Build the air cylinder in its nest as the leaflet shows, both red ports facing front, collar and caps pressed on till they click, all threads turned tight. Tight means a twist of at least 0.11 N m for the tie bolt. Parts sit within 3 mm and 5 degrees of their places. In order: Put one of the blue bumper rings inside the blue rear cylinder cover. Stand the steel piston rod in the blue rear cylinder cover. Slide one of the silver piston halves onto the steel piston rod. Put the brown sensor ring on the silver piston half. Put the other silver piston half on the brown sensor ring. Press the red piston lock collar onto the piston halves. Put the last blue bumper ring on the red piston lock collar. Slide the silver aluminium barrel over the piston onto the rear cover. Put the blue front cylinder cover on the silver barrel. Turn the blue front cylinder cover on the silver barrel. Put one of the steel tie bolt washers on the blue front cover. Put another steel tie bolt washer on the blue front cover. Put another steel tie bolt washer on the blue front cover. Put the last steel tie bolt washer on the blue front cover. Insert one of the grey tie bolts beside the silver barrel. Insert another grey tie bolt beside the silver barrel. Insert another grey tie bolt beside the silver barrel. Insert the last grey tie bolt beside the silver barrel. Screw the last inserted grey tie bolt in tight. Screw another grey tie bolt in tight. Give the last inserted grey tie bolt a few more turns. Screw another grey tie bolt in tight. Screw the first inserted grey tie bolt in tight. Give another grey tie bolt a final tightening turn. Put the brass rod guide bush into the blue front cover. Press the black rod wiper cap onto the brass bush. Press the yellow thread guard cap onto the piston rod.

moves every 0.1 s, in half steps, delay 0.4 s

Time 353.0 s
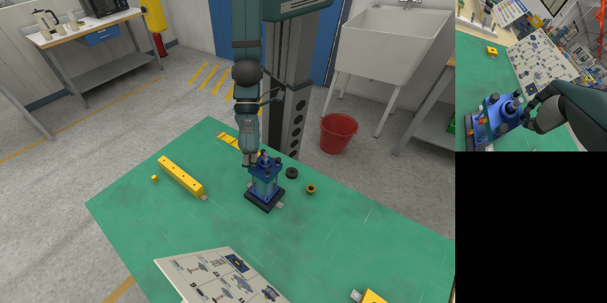C546 R507618347500600500484500401002t510534624i520556626m507545575e514485411

Ri500505500
Rt495497500i504503500
Rt490501500i509499500
Rt487505500i512495500
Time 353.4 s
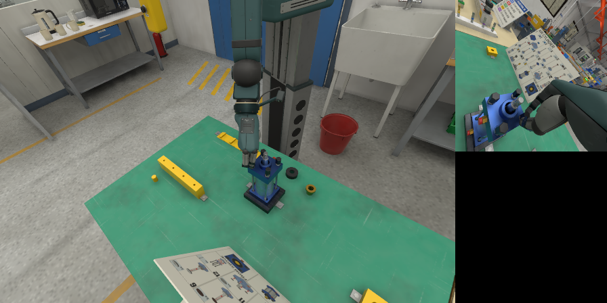C546 R507618347500600500484500401005t516532624i516558626m507545575e514485411

Rt490507500i510494500
Rt497508499i504493499
Rt503509499i497491498
Rt507510499i494490498
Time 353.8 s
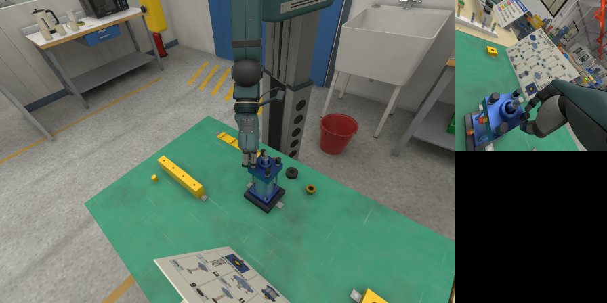C546 R507618347500600500484500401010t510528625i522561626m507545575e514485411

Rt508505500i495493498
Ri496495498
Rt507503499
Rt508504499i496495498
